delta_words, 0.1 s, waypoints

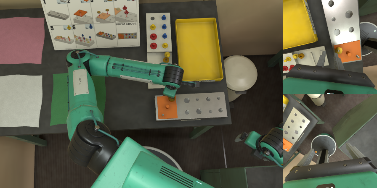R 413 1127 92, 0 100 0, 82 0 -57, 110. L 140 1267 361, 10 99 5, -35 8 -93, 28. Base. Camera 2221, 0 97 26, 100 0 0

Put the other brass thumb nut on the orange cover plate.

R tipaway 0 L right 1 up 1 away 19 tipaway 1 ccw 13 tipright 4 B500499500
